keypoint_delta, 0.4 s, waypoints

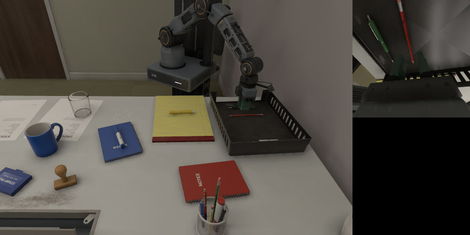R 312 562 907, -1 100 0, 7 0 -100, 30. Camera 629, 0 57 82, 100 0 0

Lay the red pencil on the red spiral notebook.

R521545502
